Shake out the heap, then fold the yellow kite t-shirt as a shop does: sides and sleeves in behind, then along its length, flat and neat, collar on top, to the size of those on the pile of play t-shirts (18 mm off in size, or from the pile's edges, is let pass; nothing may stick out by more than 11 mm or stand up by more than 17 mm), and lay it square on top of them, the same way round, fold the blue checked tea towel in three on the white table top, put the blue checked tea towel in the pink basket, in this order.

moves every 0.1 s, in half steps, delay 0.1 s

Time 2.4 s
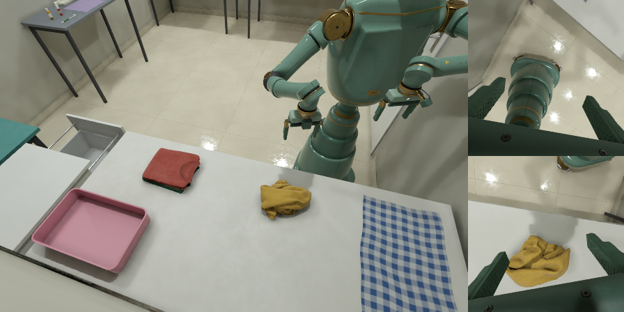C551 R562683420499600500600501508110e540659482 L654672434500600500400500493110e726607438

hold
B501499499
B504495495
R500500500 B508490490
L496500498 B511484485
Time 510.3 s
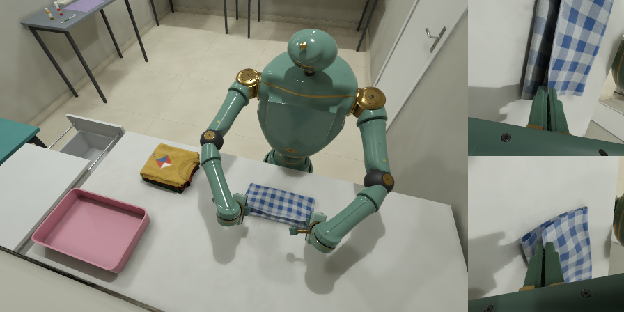C551 R505733368530580552523441578002e474674409 L568732350504580559523441578002e622683364

R498510497509502498500 L498510494509502498500
R498514494510502497500 L497512490510502497500
R498512494510502497500 L497512490509502496500
R500508493509502498500 L497512492509502496500
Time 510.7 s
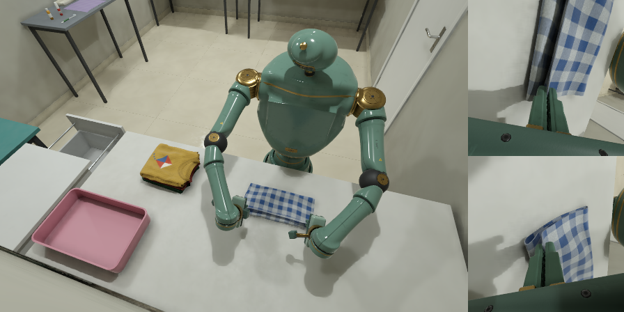C551 R505735367533575557523435573002e482676405 L568735348506575565523435573002e614682364

R499510496509500498500 L498510494508502497500
R500508500506500498500
L500502500502500499500
hold
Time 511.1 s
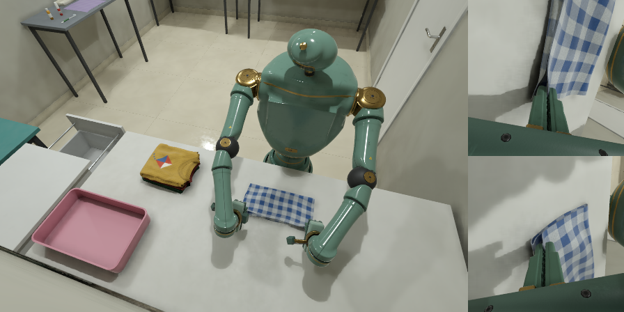C551 R505737366534572560522432570002e489678403 L567736347507573568522432570002e607681366

hold
hold
hold
R501496504498500501514 L501496504498500501514
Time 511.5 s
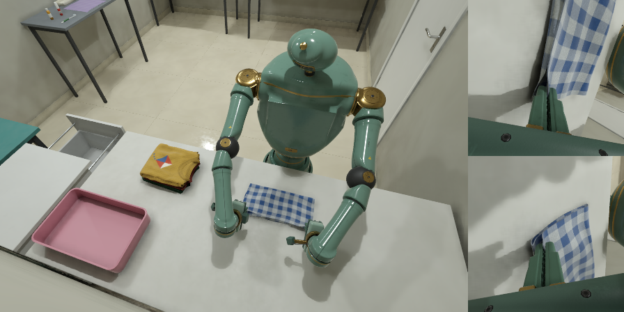C551 R504737366534573560522432570002e489678403 L567737348507573568522432570002e607681366

R500492507497500502510 L502492506497500502510
R502490506496500501500 L502490506496500501500
R502492503496500501500 L501492504496500501500
R499494498493500500500 L500496497492500503500
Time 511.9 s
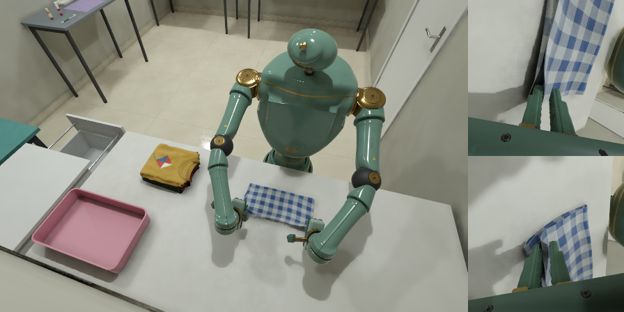C551 R505736367533575558523434572012e483677406 L567735348507575566523434572012e612681365

R497496492490500503500 L498496491489500506500
R495498486486500505500 L495496486488500504500
R494498482485500504505 L494498482488500504505
R493498478485500504500 L492498479486500505500
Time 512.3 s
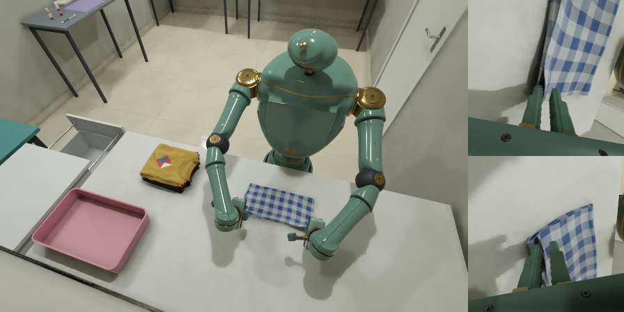C551 R503735364531581551525442578016e479677407 L567735345504580559525442577017e615682364

R495498479486500505500 L493498480485500504500
R495496484488500504500 L496498485485500504500
R496494488485500504500 L497496490486500505500
R498492494482500506500e469506518 L497492492484500505500e523512501
